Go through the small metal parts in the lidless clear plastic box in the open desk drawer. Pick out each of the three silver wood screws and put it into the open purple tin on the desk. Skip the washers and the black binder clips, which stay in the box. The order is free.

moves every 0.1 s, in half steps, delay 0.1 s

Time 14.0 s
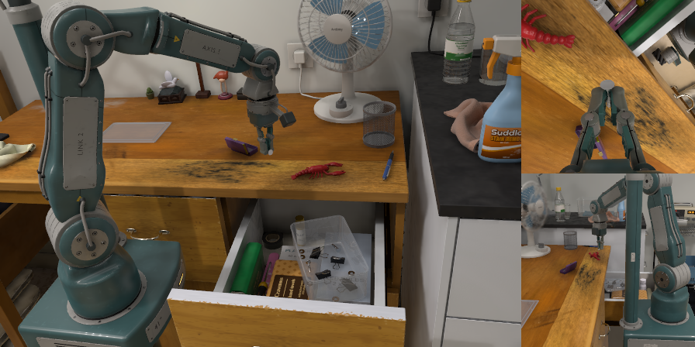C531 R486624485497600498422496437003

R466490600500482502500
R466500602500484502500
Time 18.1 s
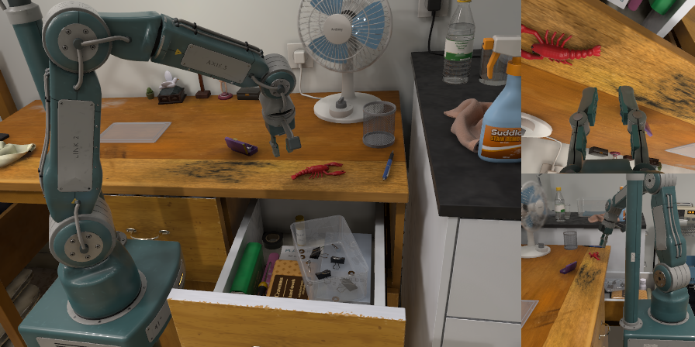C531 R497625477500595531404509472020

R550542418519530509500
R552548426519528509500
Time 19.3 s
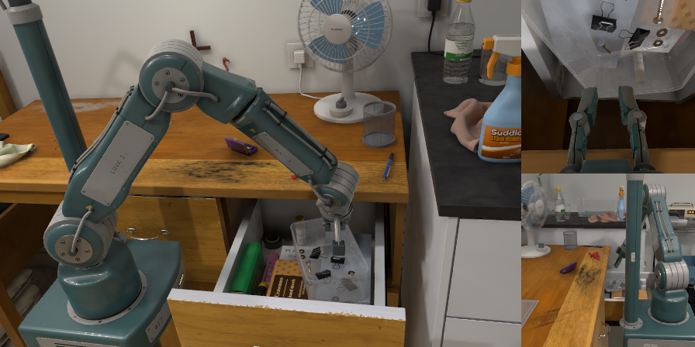C531 R521665457502588548400501502020

R498496500
hold
hold
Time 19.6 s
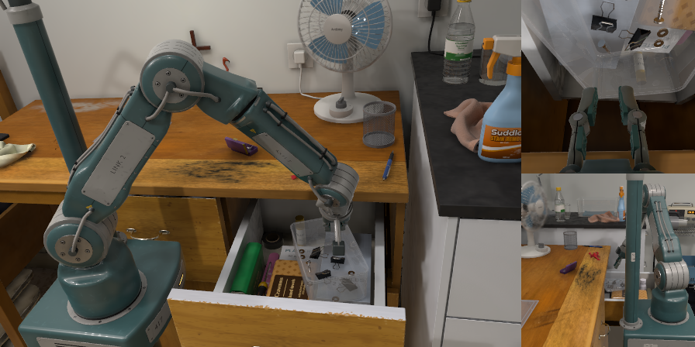C531 R521665457502588548400501502020

R498504504
R497516510500502500500
R499532518
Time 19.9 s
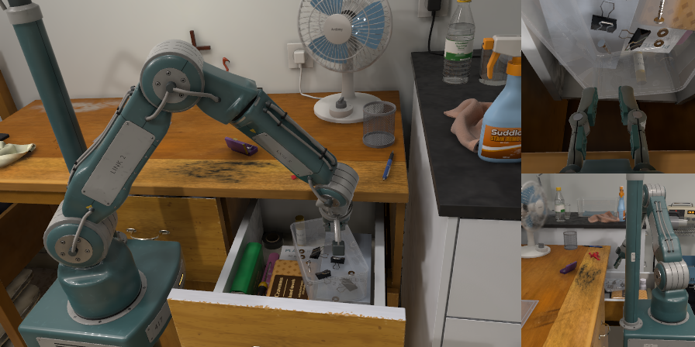C531 R521665457502588548400501502020

R498546526500502500500
R500556532498502500500
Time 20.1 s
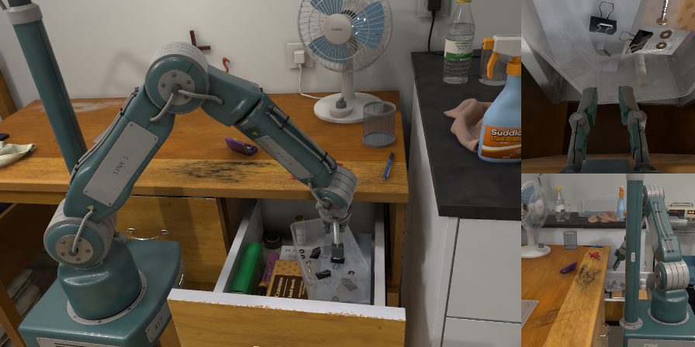C531 R521670460502588548400501503020

R499560534
R500554528500502498500
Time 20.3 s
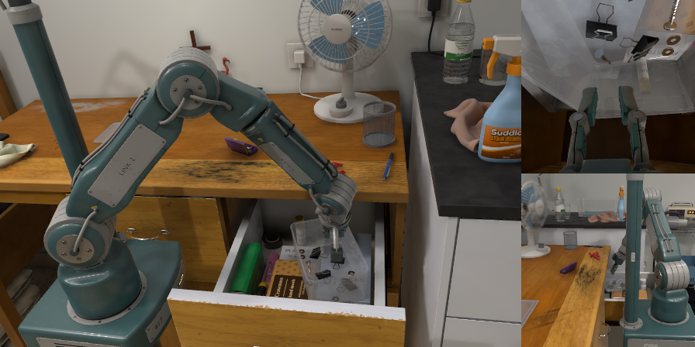C531 R521676463502588547400500504020

R498546524
R499534518
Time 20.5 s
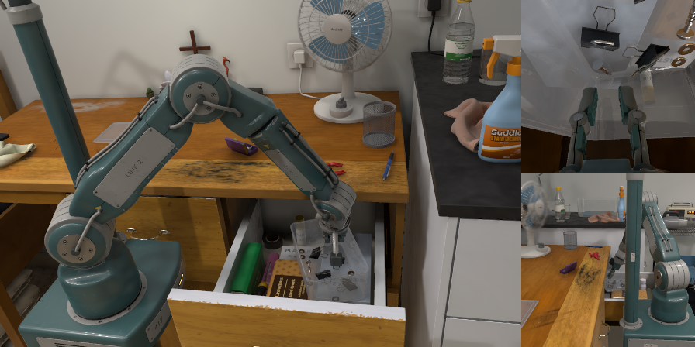C531 R521683467503588547400501504020

R499526514
R499516510
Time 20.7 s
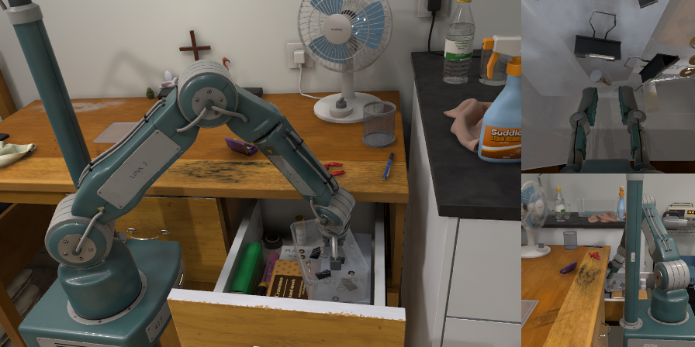C531 R521687469503588547400501505020

R500510506
hold
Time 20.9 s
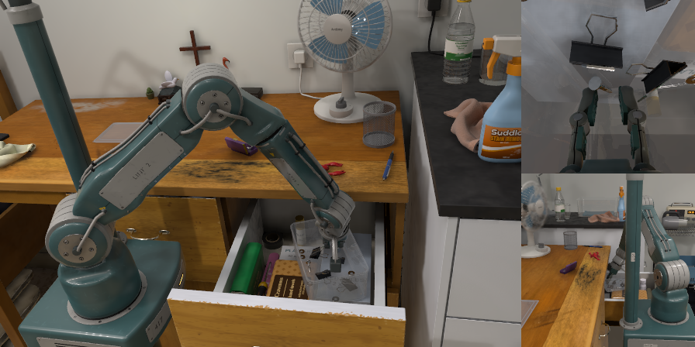C531 R522690470503588547400501505020

R498498500
R498498500500500500480
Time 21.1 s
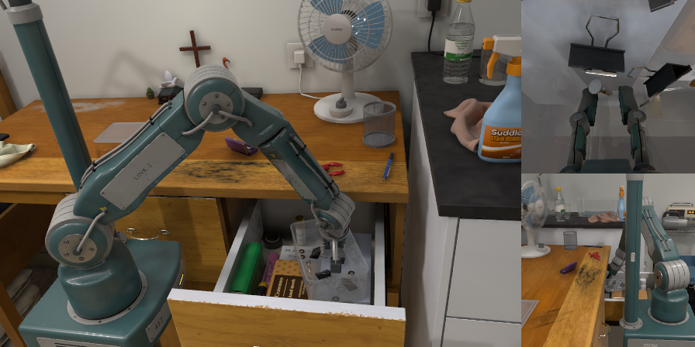C531 R522691471503588547400501505020

hold
hold
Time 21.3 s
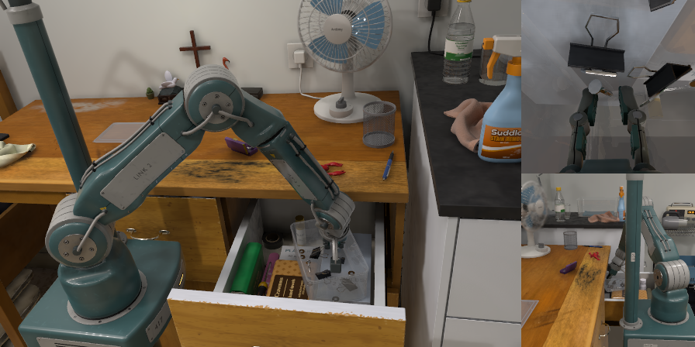C531 R522691471503588547400501505020

hold
hold
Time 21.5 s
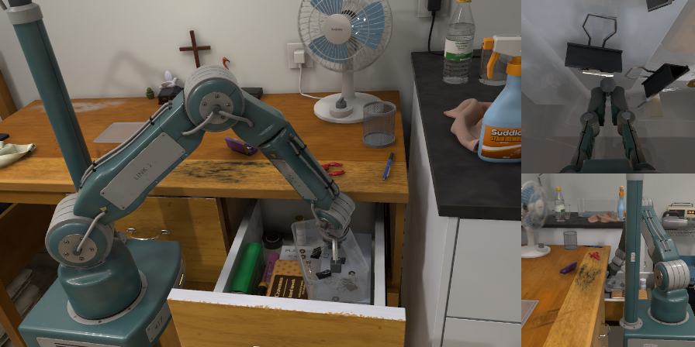C531 R522691471503588547400501505004

hold
hold
hold
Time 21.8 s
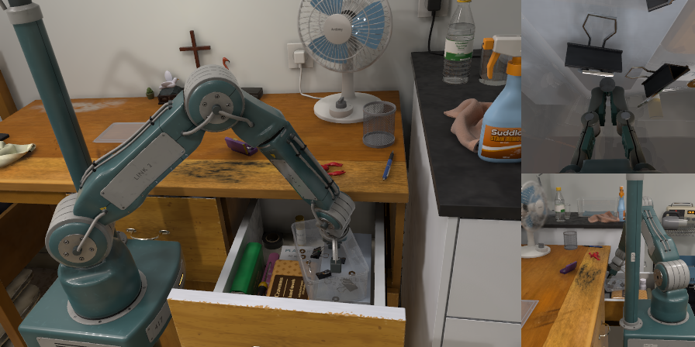C531 R522691471503588547400501505003

R497486492
R497474486
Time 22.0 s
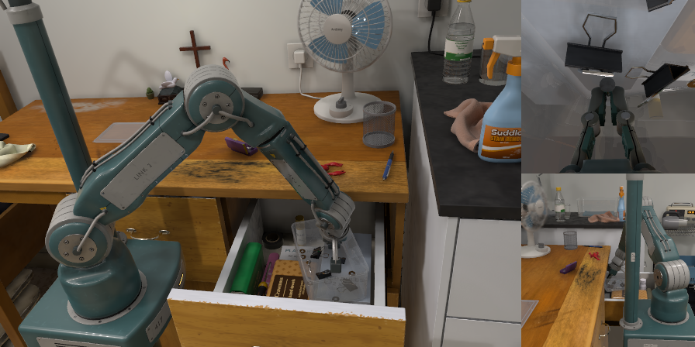C531 R522691471503588547400501505003

R498458478
R496446472
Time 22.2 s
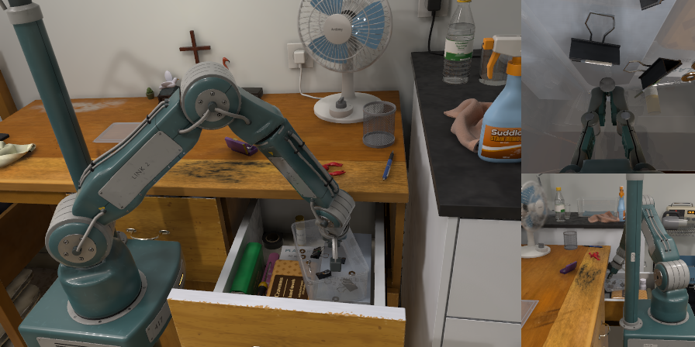C531 R522688470503588547400501505003

R495430463
R493418455
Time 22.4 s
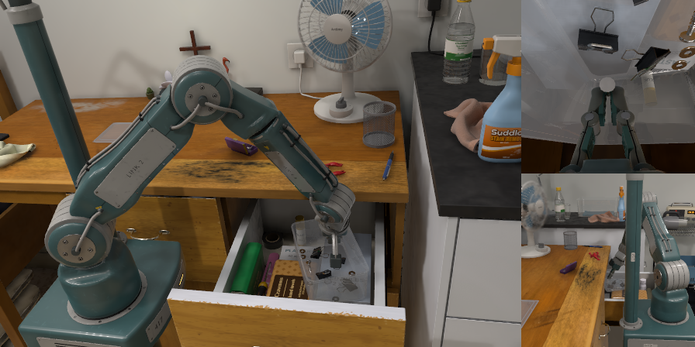C531 R521683467503588547400501505003

R494408451500498500500
R490404453498496500500
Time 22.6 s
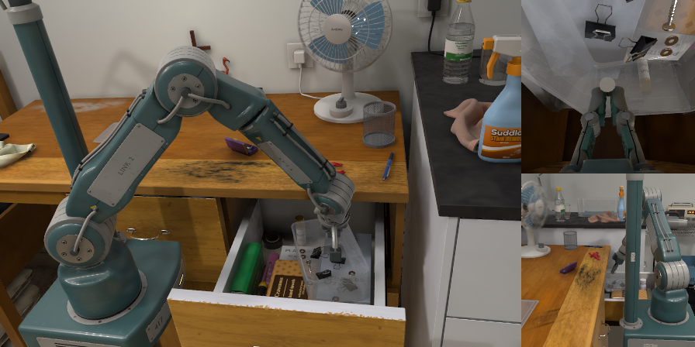C531 R521671460503588547400501505003

R481402464492488495500
R472400478485480493500
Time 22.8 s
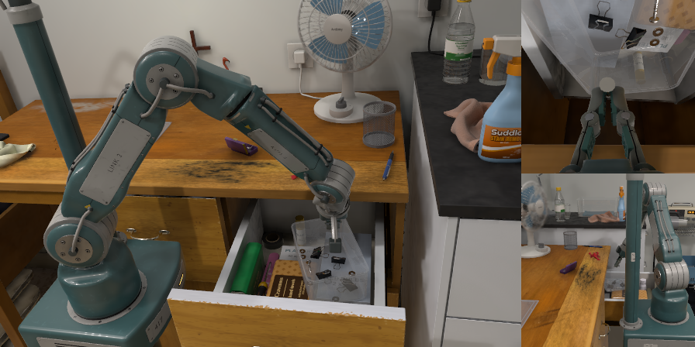C531 R520661455503589546400502503003

R462400495483474491500
R453404510481470491500
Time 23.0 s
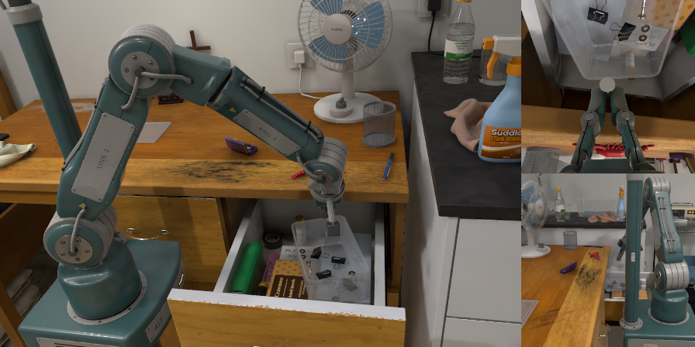C531 R516650454503591541400506494003

R446414528481470493500
R443422544481468493500
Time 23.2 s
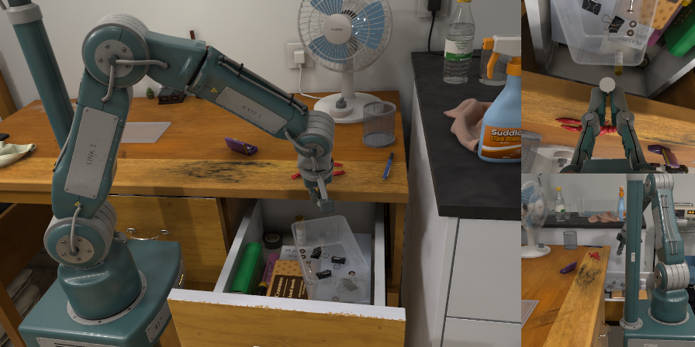C531 R512642455502593536401508485003

R439434558482468495500
R439442568482470495500
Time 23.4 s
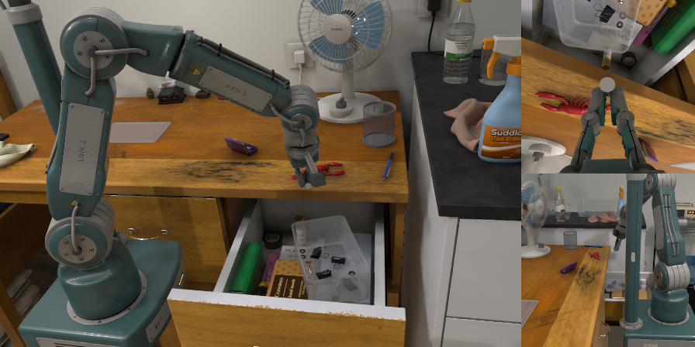C531 R505632461501596527405509470003

R440452574482470497500
R442460578482468497500
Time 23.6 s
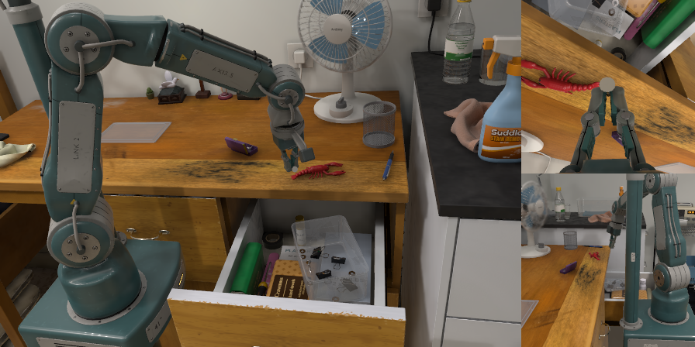C531 R498627469500598520410508458003

R444470582482468499500
R445476588484468499500
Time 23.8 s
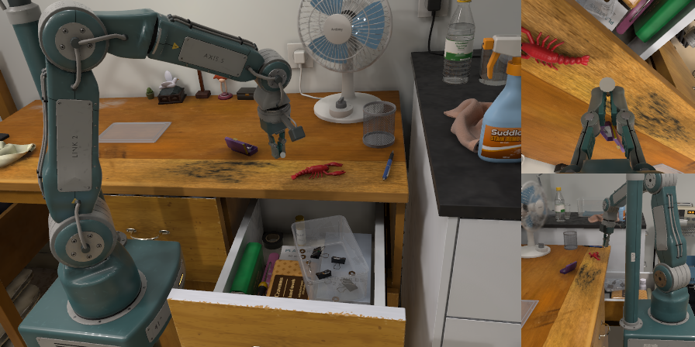C531 R492623478499599513416506447003

R447486590484470501500
R449492590484470501500
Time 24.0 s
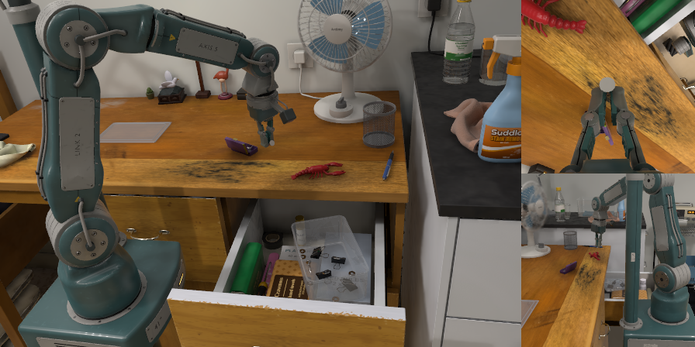C531 R486621488498600506423502437003

R451498593488476501500
R453504591492484503500
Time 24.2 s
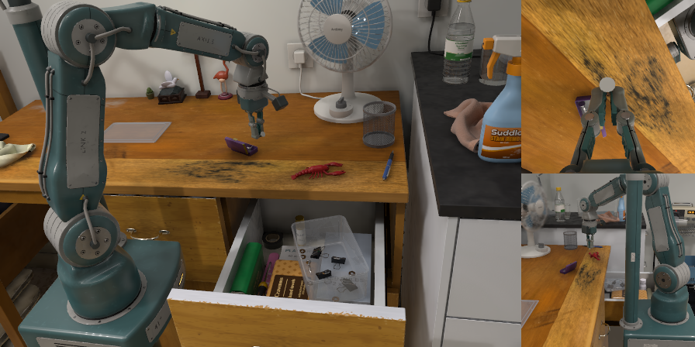C531 R481620499498600499430498429003

R455514593496492502500
R459520591
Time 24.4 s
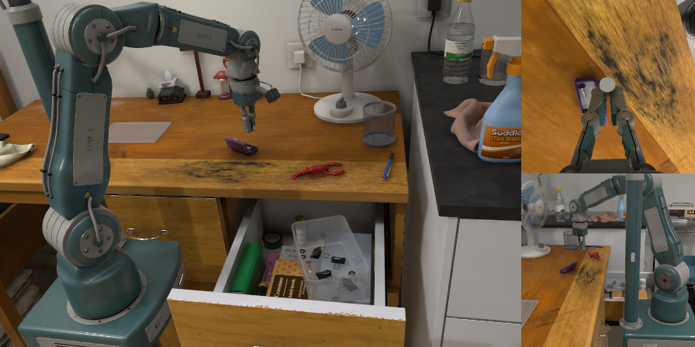C531 R476622509497600496434495425003

R464526581
R471532566502500502500
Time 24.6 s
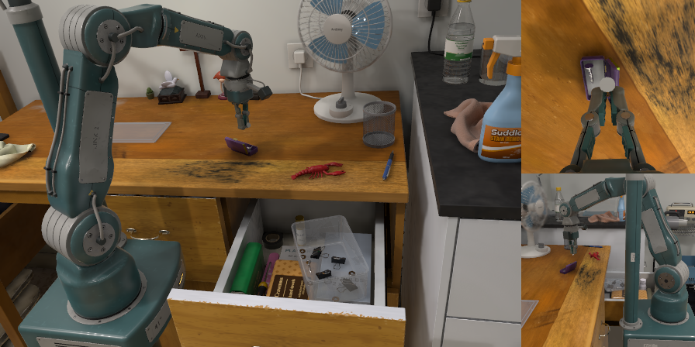C531 R472624517497600495434495425003

R483530541
R493522519502500500500
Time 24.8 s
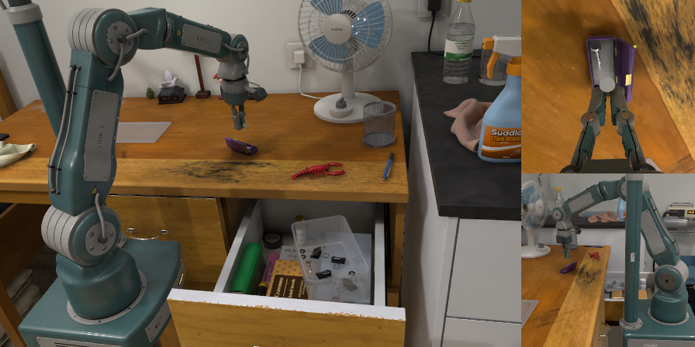C531 R469628526496600495434494425003

R496510504
hold
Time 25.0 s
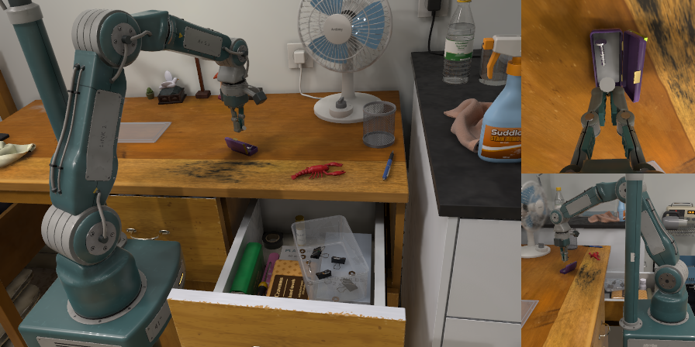C531 R468631528496600496434494425003

hold
hold
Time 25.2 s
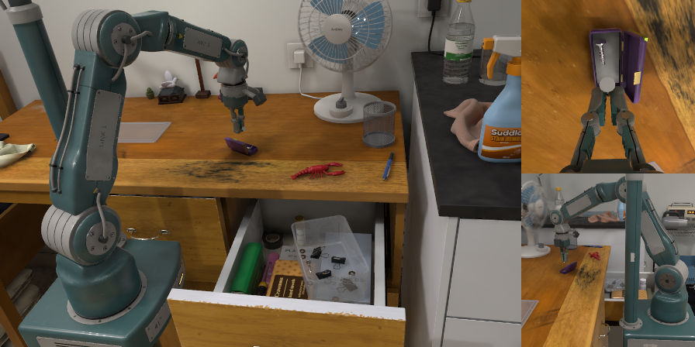C531 R468631527496600496434495425003

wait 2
R500508498
R500518498
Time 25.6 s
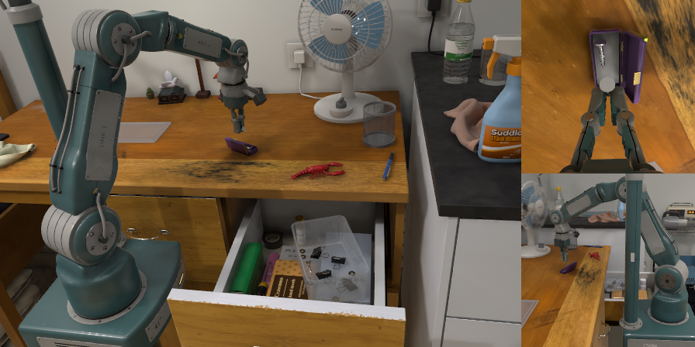C531 R468631527496600496434495425003

R498528496
R498532496
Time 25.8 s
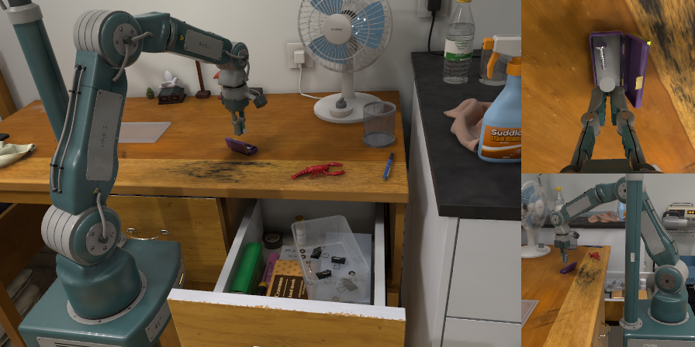C531 R468633527496600496434495425003

R498528496
R498516498
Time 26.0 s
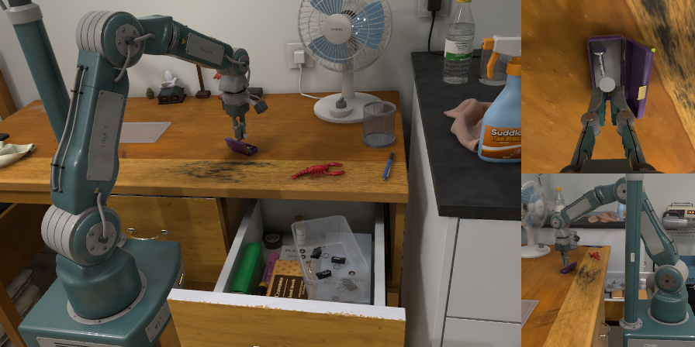C531 R468637527496600496434495425003

R498506498
R498500498500500498510
